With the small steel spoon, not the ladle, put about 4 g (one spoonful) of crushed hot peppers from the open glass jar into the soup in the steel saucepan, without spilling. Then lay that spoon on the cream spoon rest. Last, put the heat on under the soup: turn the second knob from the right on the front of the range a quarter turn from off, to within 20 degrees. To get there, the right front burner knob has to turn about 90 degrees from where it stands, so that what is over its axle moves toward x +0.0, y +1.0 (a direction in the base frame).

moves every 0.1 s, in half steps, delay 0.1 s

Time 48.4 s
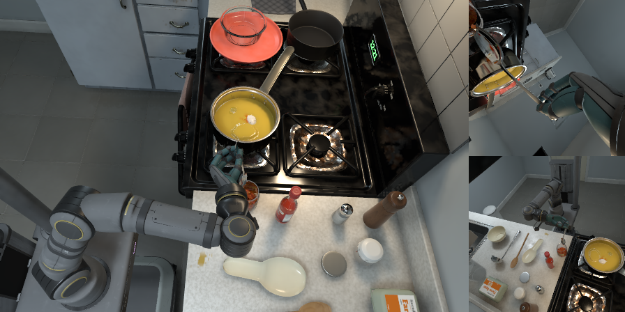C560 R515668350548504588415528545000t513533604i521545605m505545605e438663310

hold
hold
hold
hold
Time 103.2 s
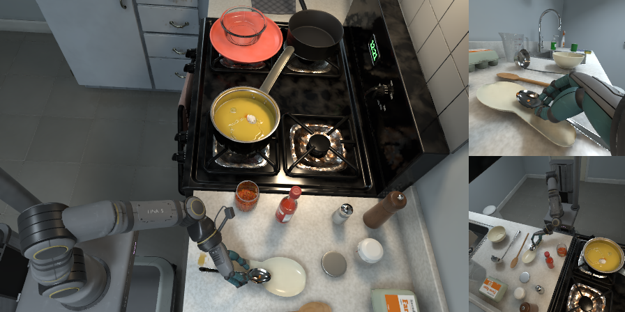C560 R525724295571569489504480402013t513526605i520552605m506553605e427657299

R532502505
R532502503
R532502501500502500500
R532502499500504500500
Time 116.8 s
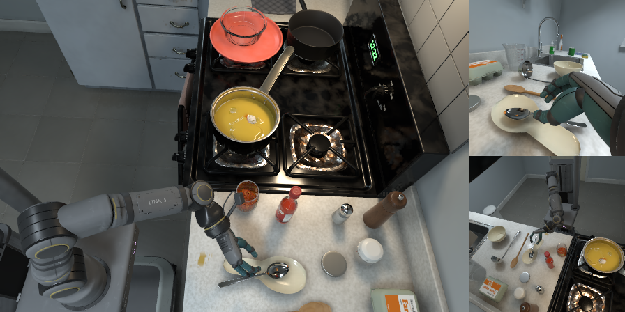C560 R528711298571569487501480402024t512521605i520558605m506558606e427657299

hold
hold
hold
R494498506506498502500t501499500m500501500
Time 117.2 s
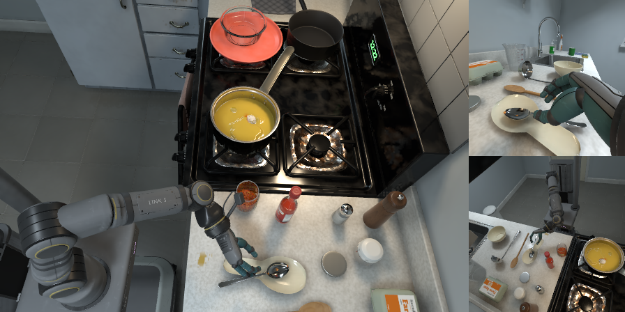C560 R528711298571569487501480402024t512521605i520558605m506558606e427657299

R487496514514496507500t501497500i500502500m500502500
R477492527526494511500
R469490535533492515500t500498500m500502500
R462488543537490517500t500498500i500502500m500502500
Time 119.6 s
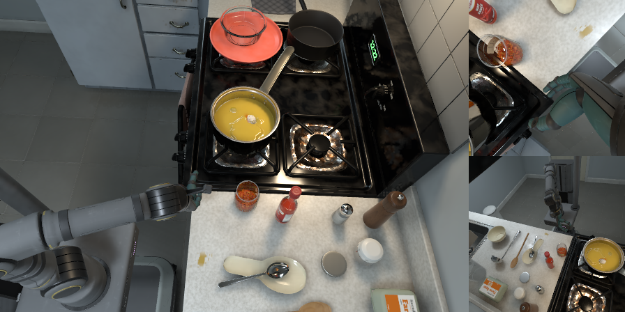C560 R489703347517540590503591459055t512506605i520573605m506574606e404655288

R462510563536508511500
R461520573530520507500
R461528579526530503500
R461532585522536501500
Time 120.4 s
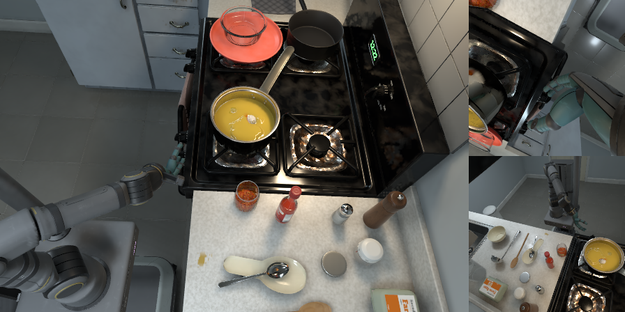C560 R476709373540508591492600495059t512504605i520575605m506575606e399656286

R463536587522540501500
R467530577520536501500
R473524565516530501500
R476522555514526501500e502502558
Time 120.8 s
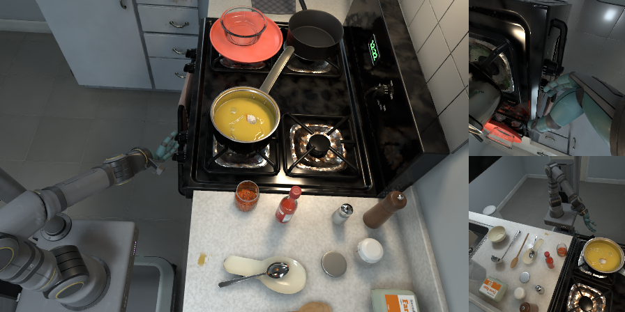C560 R470715388560497580492599510059t512504605i520575605m506575606e402655292

R476532551514524501500e548498548
R476540549516524501500e629500535
R478552541516526503500e689518535
R483568531516528503500e700546554
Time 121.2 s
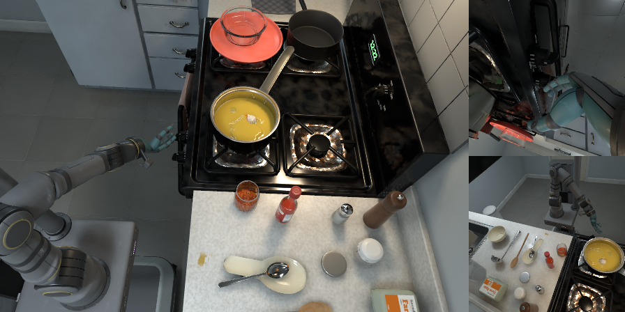C560 R467720397573490568495598520059t512504605i520575605m506575606e410655300

R485582523514528501500e661568578
R487588518514526501500
R487582514512524500500
R492566508510520500500
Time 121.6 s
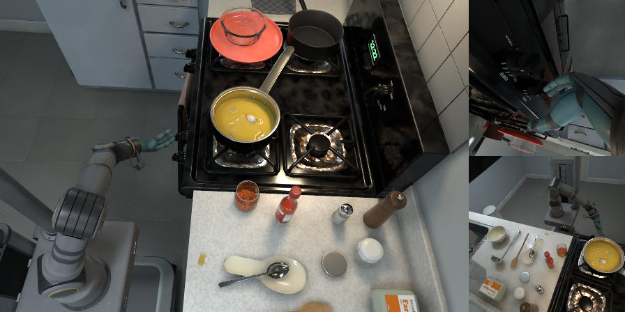C560 R464733402583486554497596529059t512504605i520575605m506575606e440664312

R494544506508514498500
R498522502
hold
hold
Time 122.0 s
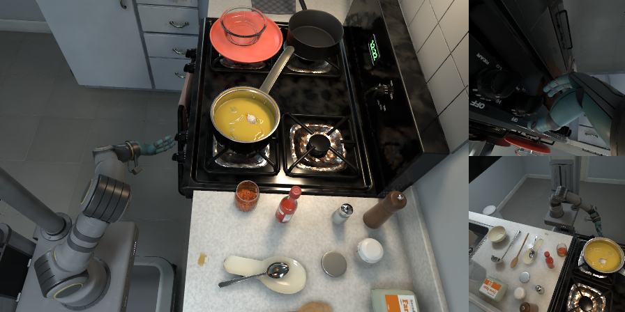C560 R463742403588483545501594534059t512504605i520575605m506575606e445673322

hold
hold
hold
R502496498
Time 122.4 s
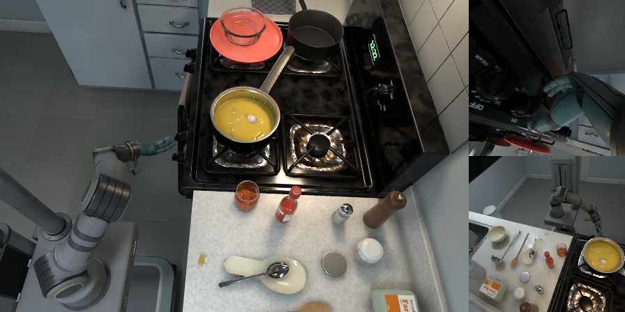C560 R463742403588482545501594534059t512504605i520575605m506575606e445673322

hold
R502496498
hold
hold
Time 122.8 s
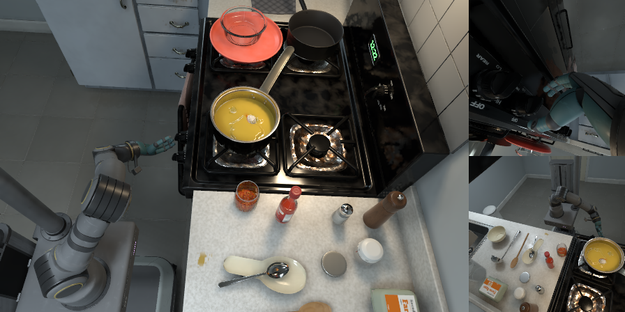C560 R463742403588482545501594534059t512504605i520575605m506575606e445673322

hold
hold
hold
hold
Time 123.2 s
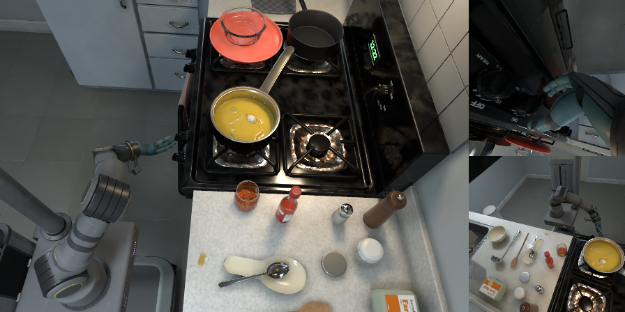C560 R463742403588482545501594534059t512504605i520575605m506575606e445673322

hold
hold
hold
hold
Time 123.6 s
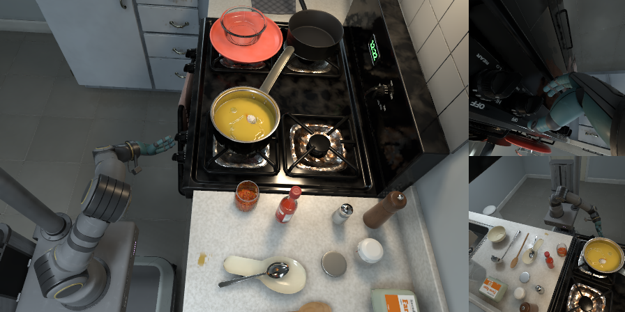C560 R463742403588483545501594534059t512504605i520575605m506575606e445673322

hold
hold
hold
hold
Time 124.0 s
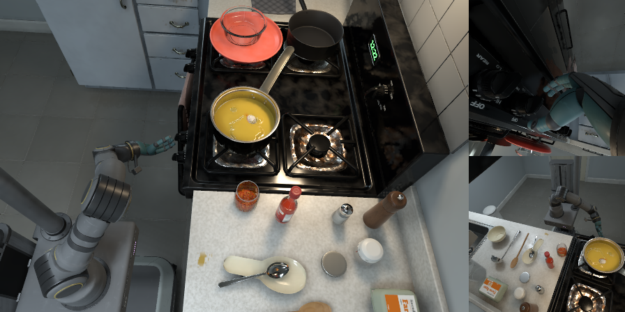C560 R463742403588483545501594534059t512504605i520575605m506575606e445673322

hold
hold
hold
hold
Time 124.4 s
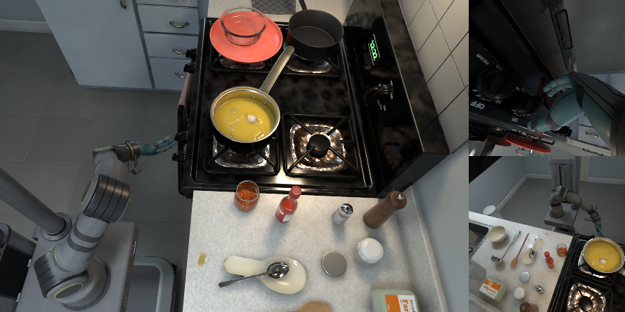C560 R463742403588483545501594534059t512504605i520575605m506575606e445673322

hold
hold
hold
hold
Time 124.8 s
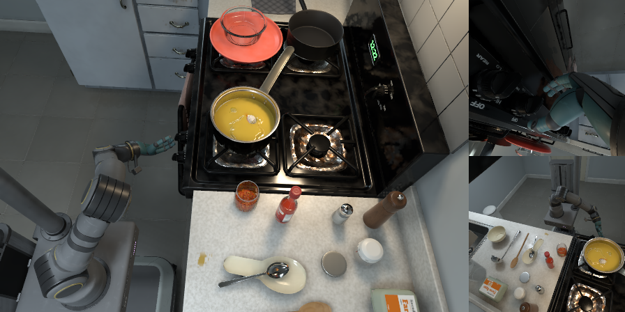C560 R463742403588483545501594534059t512504605i520575605m506575606e445673322

hold
hold
hold
hold
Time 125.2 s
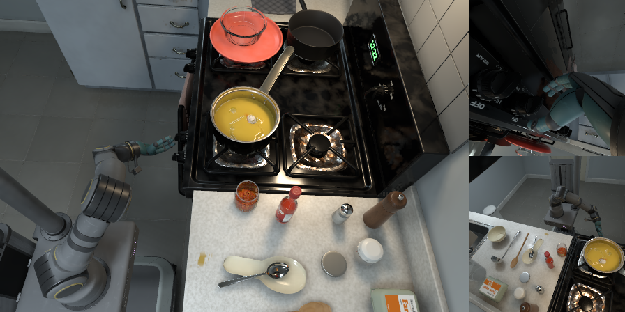C560 R463742403588483545501594534059t512504605i520575605m506575606e445673322

hold
hold
hold
hold
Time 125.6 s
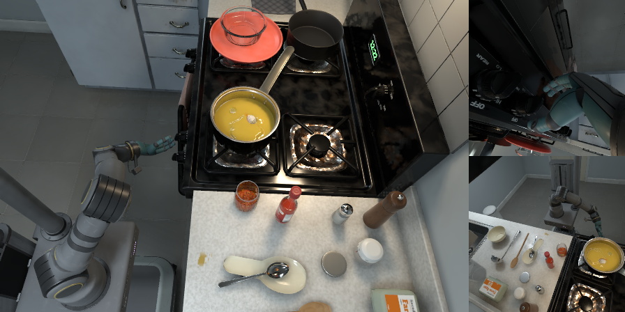C560 R463742403588483545501594534059t512504605i520575605m506575606e445673322

hold
hold
hold
hold
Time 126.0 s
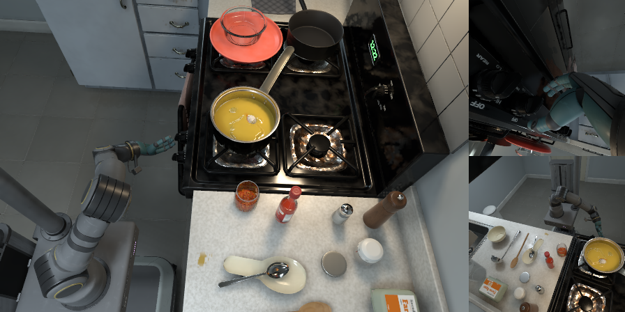C560 R463742403588483545501594534059t512504605i520575605m506575606e445673322

hold
hold
hold
hold
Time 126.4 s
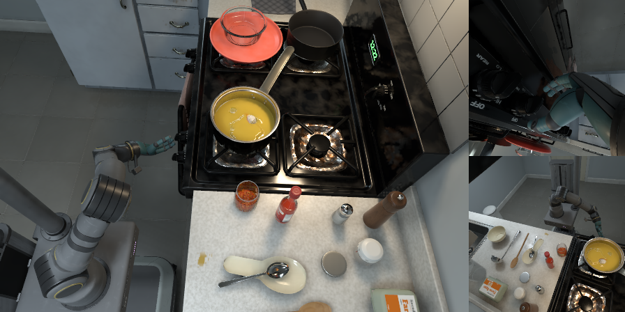C560 R463742403588483545501594534059t512504605i520575605m506575606e445673322

hold
hold
hold
R510500500
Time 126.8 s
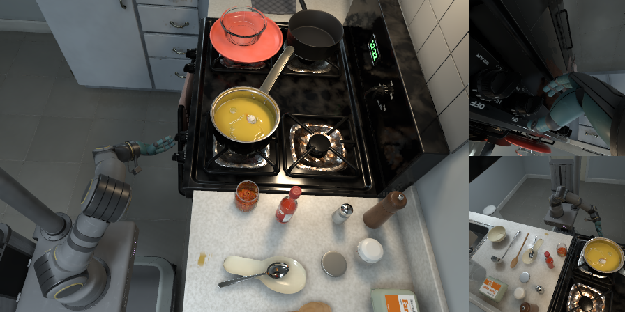C560 R463742403588483545501594534059t512504605i520575605m506575606e445673322

R520502503
R534504505
R542504508t500501500i500499500m500499500
R542502510
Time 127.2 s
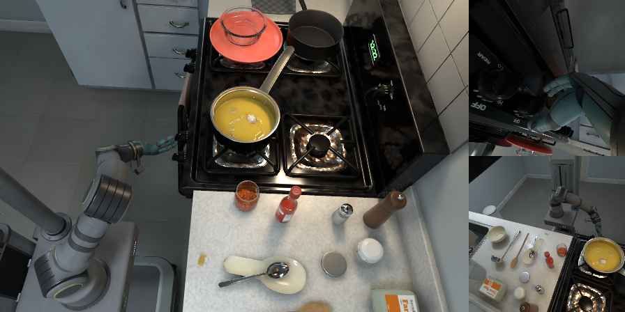C560 R466742403588483545501594534059t512504605i520575605m506575606e446673322

R538498509
R528496509t501505500i500497500m499498499
R520496507t500501500i500499500m500499500
R510496504
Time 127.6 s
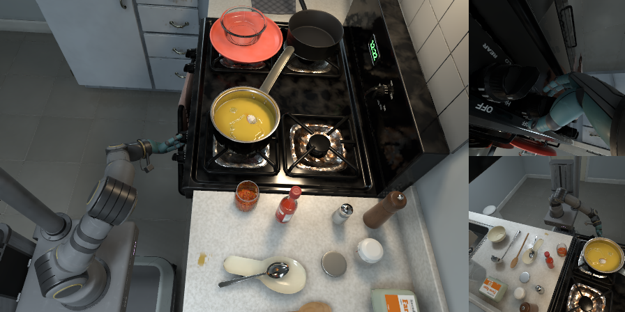C560 R472743405588482545501594534056t512505605i520574605m506574605e448674321

hold
hold
Rt500502500i500497500m500497500
Rt500508500i500491500m500491500
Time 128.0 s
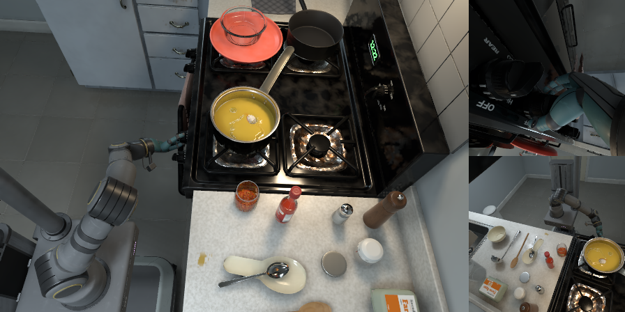C560 R474742406588483545501594534055t513506605i520573605m506573606e448674321

Rt500512500i500488500m500488500
Rt500503500i500496500m500495500
Rt501510499i500496500m499496499
Rt502524494i499489498m499490496
